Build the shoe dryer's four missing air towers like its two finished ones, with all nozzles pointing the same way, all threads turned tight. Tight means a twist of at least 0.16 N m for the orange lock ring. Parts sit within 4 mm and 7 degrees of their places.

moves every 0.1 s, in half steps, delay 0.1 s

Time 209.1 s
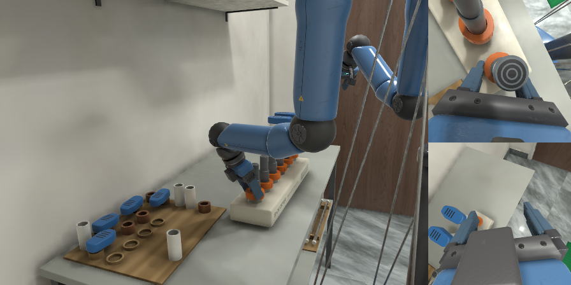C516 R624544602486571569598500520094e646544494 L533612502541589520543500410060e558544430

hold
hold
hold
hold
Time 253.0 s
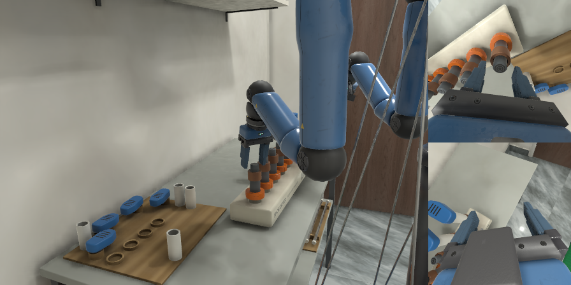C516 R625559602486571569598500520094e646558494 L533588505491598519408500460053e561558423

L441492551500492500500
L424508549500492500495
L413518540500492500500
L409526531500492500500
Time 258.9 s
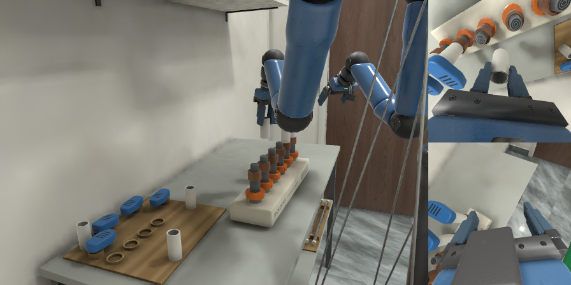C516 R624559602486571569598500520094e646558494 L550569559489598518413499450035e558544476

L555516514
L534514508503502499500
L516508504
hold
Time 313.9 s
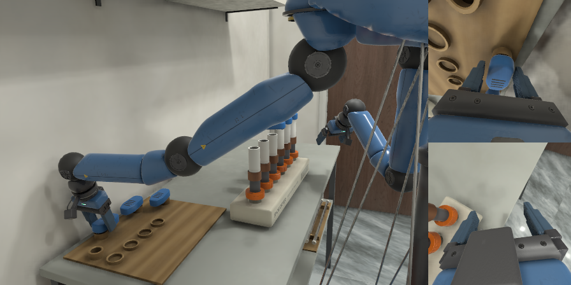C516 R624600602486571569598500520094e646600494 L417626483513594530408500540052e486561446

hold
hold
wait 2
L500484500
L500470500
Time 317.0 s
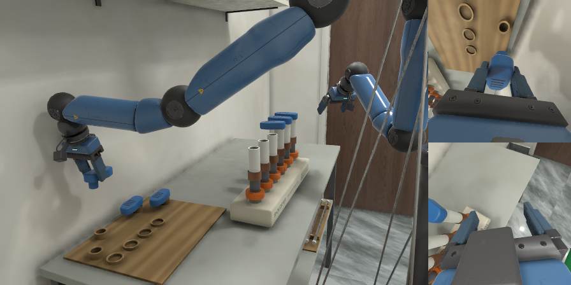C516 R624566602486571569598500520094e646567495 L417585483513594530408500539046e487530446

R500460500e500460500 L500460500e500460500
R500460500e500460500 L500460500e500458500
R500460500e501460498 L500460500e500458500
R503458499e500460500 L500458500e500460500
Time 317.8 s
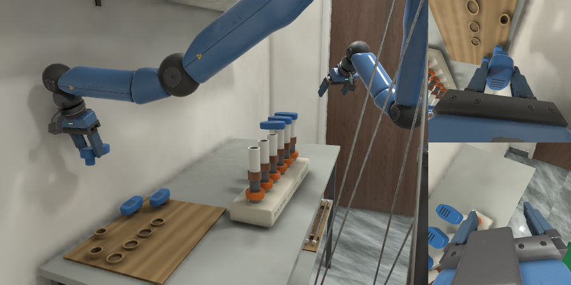C516 R624549602486571569598500520094e646550495 L417567483513594530408500540046e487512446

R500482500e501472494 L500482500e500472500
hold
hold
hold
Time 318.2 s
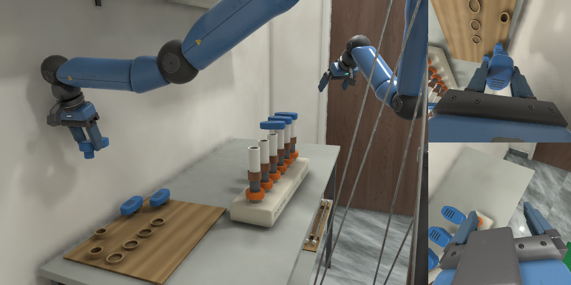C516 R624545602486571569598500520094e646544494 L417564483513594530408500540046e487506446

hold
hold
L508482502500498500500
L519468507500494500500
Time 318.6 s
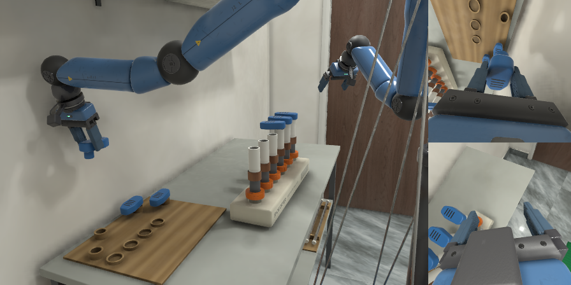C516 R624545602486571569598500520094e646544494 L417564483513594530408500540046e487506446

L541466520500488500500
L564468532500480500500
L583476539501474498500
L592484544503472499500
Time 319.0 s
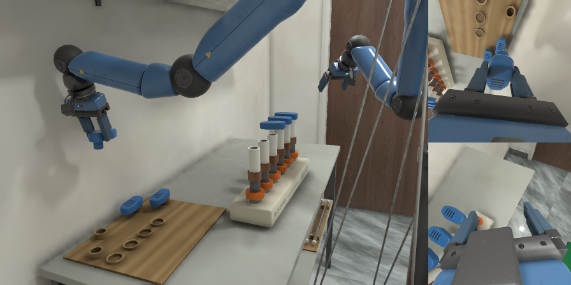C516 R624545602486571569598500520094e646544494 L425557487510595531405500531046e495516447

L596492545503470499500
L596498545501470498500
L593504546501470498500
L591506545501470498500
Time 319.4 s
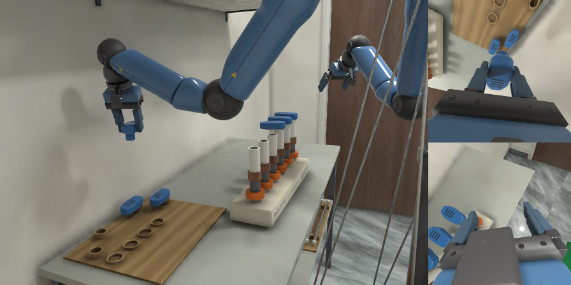C516 R624545602486571569598500520094e646544494 L446555496502594533400499508046e513529448

L592508544503470499500
L594508544503470499500
L595508543503470499500
L593506542501470498500
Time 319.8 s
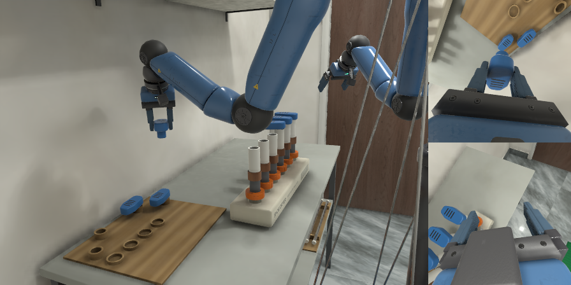C516 R624545602486571569598500520094e646544494 L466557506494594534401500485046e530537447

L592504544501470498500
L592502544502470501500
L593502542502470501500
L593500542503470499500
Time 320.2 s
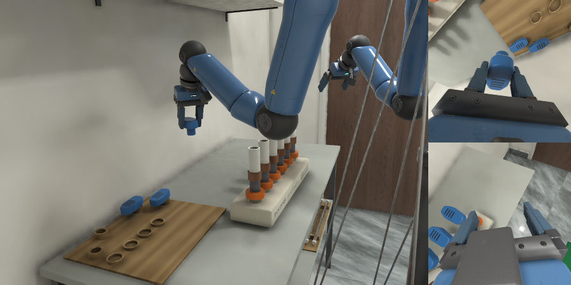C516 R624545602486571569598500520094e646544494 L484558514488594532406500465046e543541445

L593498542501470498500
L592498544501470498500
L592500544502470501500
L591502541502470501500
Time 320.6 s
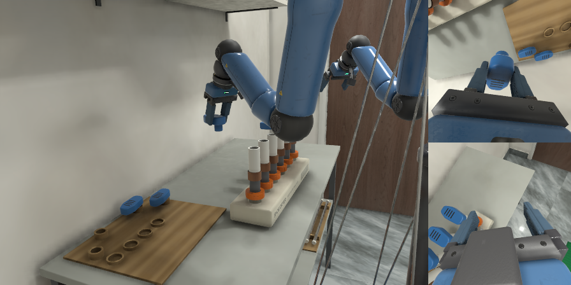C516 R624545602486571569598500520094e646544494 L508557524479593529419500442046e551542445

L592504539501470498500
L593506542501470498500
L593510542500470500500
L590514540500472500500
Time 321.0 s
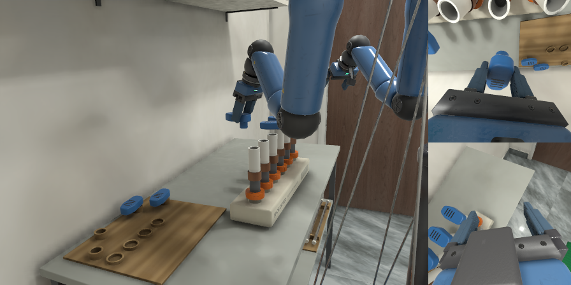C516 R624545602486571569598500520094e646544494 L526558532473593525432500427046e555541450

L582518536503474499500
L570520530503478499500
L552516521500484500500
L531512513500490500500
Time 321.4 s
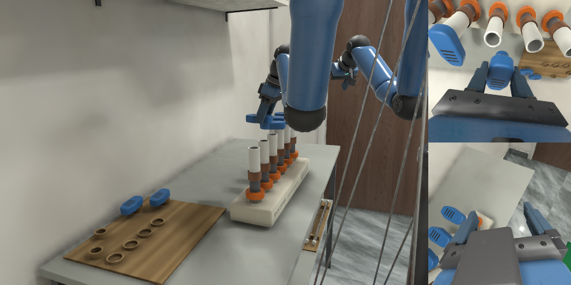C516 R624545602486571569598500520094e646544494 L546563541467593518451500413046e561539457

L515506505501494498500
hold
hold
hold
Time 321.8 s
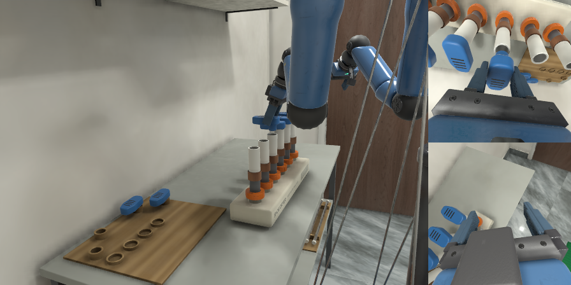C516 R624545602486571569598500520094e646544494 L551564543467593517455500411046e562538459

L499508502501500503500
L501516503502498505500
L500518500
L500518500
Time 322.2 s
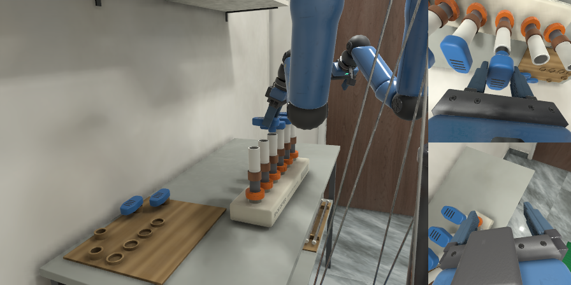C516 R624545602486571569598500520094e646544494 L551566543465592517456500410046e562539459

L500522500502500501500
L500524500
L501522498
L501518498
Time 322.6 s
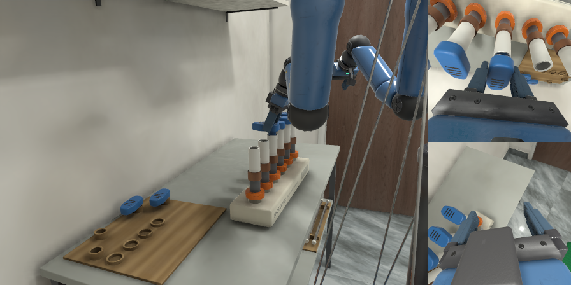C516 R624545602486571569598500520094e646544494 L551570543464592518456500410046e562539457

L500510500
hold
hold
L500502500498500499512
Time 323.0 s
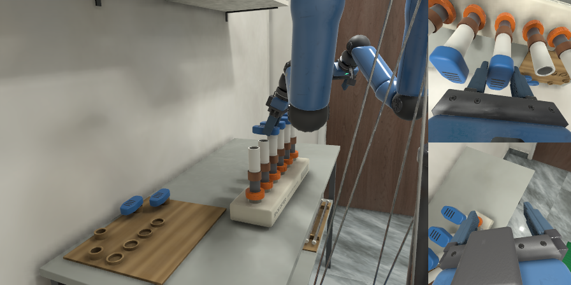C516 R624545602486571569598500520094e646544494 L551573543464592518456500410046e562540456

hold
hold
hold
hold
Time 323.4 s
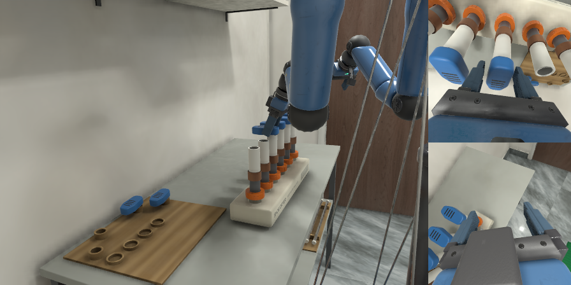C516 R624545602486571569598500520094e646544494 L551574543465592517456500410058e562539456

hold
L499480497
L498460499
L489444504
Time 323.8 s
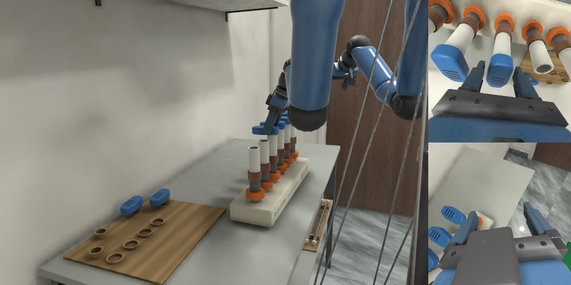C516 R624545602486571569598500520094e646544494 L551572543465592517456500410058e562539457

L479434505
L460440505502498501500
L438454498501494503500
L419468484500488504500
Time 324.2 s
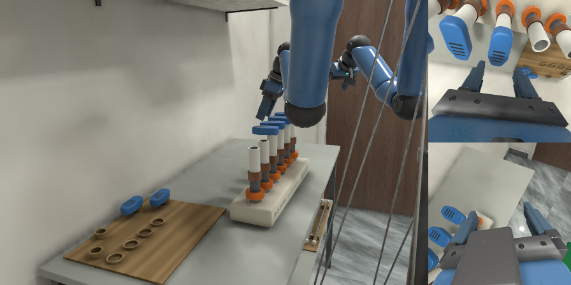C516 R624545602486571569598500520094e646544494 L544558544464592518457500410058e561538461

L405476471502484505500
L402486460504482506500
L402490454502480505500
L403496452501476507500
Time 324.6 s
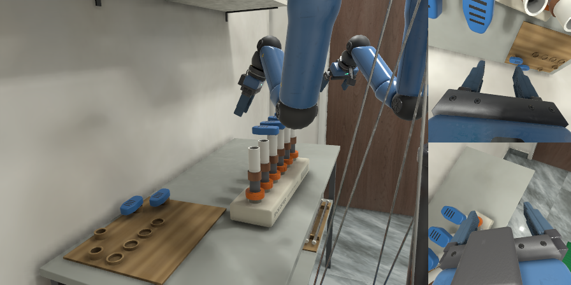C516 R624545602486571569598500520094e646544494 L523554537459590514468500405058e556538460

L405500453501474507500
L405504453500472504500
L404508455499470502500
L402510454499468502500
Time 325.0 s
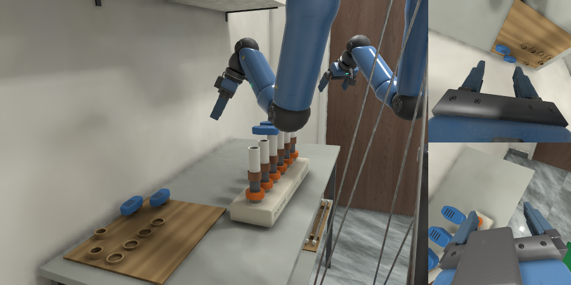C516 R624545602486571569598500520094e646544494 L502554527454589506488500401058e551539456

L404508455500466500500
L404504455500466500500
L404500455501464498500
L407496454501462498500
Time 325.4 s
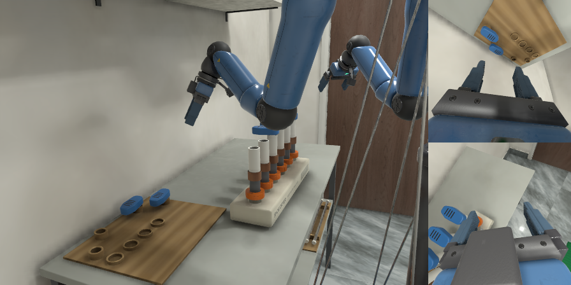C516 R624545602486571569598500520094e646544494 L481556517455589493514500401058e543538457

L408494452501460498500
L410492453502458496500
L410492451503456495500
L411496449504454493500
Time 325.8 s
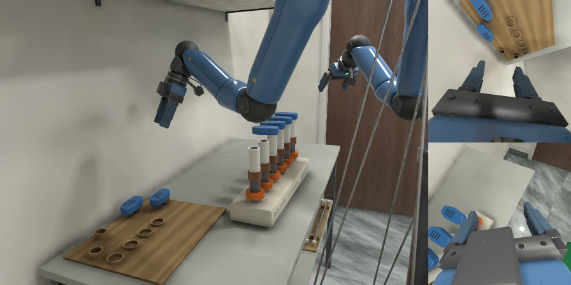C516 R624545602486571569598500520094e646544494 L460554507462590481544500410058e532533461

L413502450505454494500
L422510455507456495500
L436518462507462495500
L454518471504472496500
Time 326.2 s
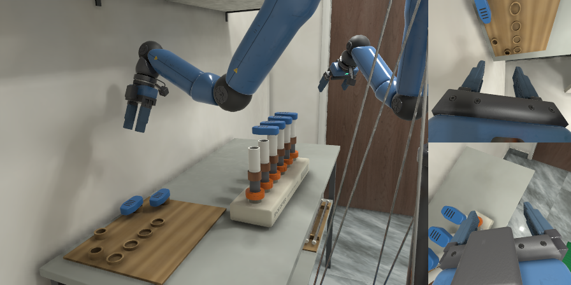C516 R624545602486571569598500520094e646544494 L442556496474593474572500431058e517526463

L471512481504482497500
L488506492503492499500
hold
hold
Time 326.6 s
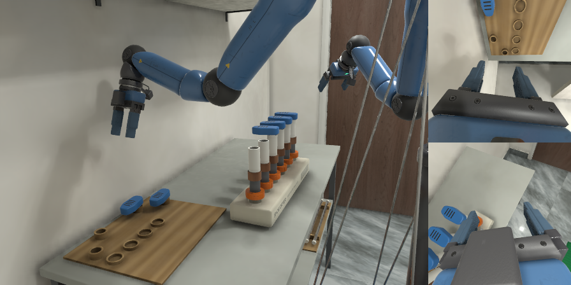C516 R624545602486571569598500520094e646544494 L436559493480594473580500440058e511522463

hold
B500499500
B504492500
B512480500
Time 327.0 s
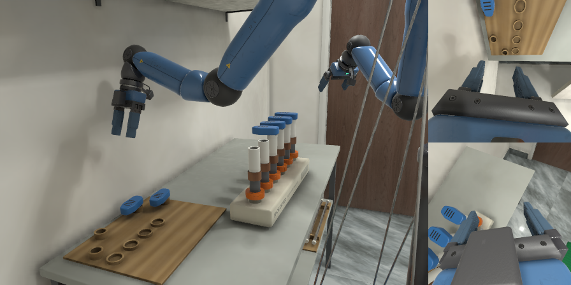C516 R624544602486571569598500520094e646544494 L437559493480594473579500439058e511522463

L502498505 B520467500
B525457500
B527453500
B526454500
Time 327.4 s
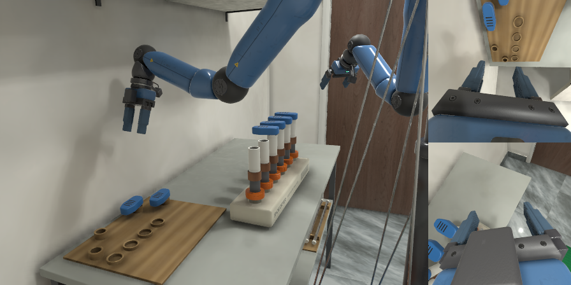C516 R630544614486570570598499520094e652544508 L442559505480594474579500439058e517522476

B522461500
B515472501
B507487501
hold
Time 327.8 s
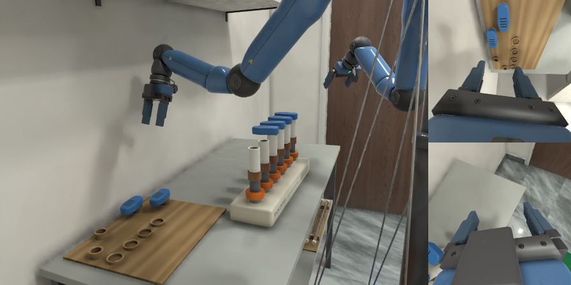C516 R640546636486571569598501520094e661544526 L452558527479594473579500439058e526522495

hold
hold
hold
hold
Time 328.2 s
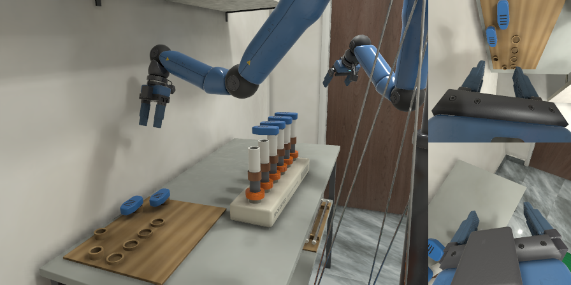C516 R638544633486571569598500520094e661544526 L451559524480594474580500439058e526522495

hold
hold
hold
hold
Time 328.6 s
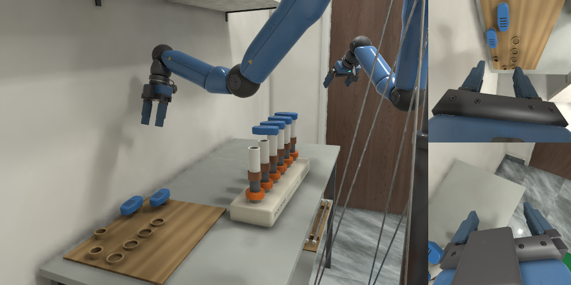C516 R640545635486571569598500520094e661544527 L452559526479594473579500439058e526522495

L497498496
L498484499
L496470500
L485464495500498500500
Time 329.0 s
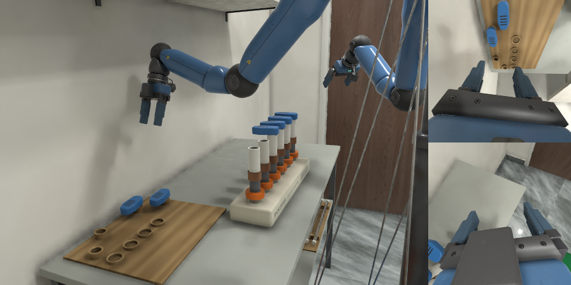C516 R639544634486571569598500520094e661544527 L451556525480594473579500439058e526522495

L471468486500494500500
L453486474500490500500
L438504467501486498500
L438520467501478498500
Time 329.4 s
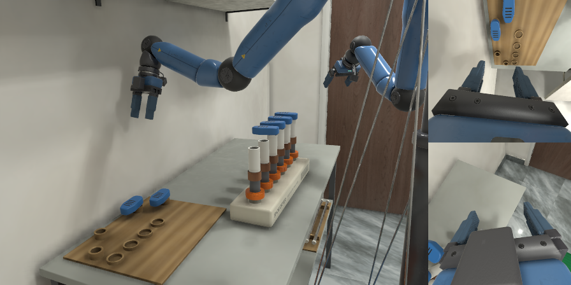C516 R639545635486571569598500520094e661544527 L443552521481594472583500444058e520518496

L446528473500472500500
L461528483502476501500
L477520493502486501500
L490510497
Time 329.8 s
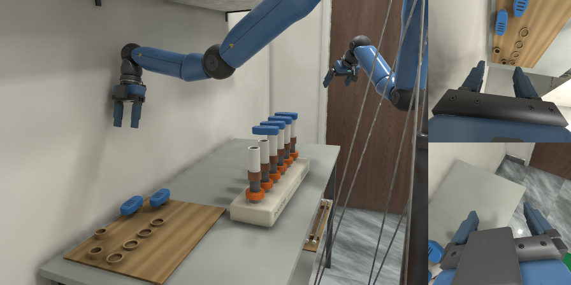C516 R639545635486571569598500520094e661544527 L432558516487595470591499459058e511508495

hold
hold
hold
hold
